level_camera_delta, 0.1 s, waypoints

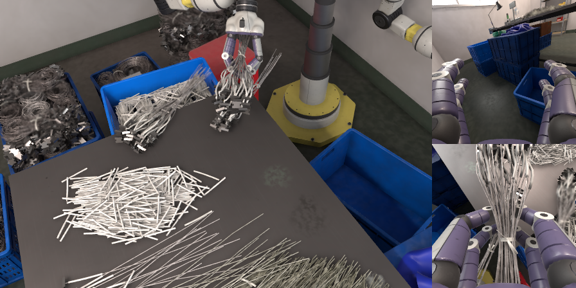R 9 1029 1210, -14 74 -66, -98 -4 17, 0, tips 29 -12 231, 29 8 228, -29 2 231, -29 -17 234. L 1042 1346 1230, -22 7 -97, -94 23 23, 202, tips 29 117 235, 29 -117 234, -29 -117 234, -29 117 234. Camera 1966, -7 77 64, 100 9 0

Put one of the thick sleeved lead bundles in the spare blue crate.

R574495522500479500500t500518491i500474487m500468482r500537481 L500500501
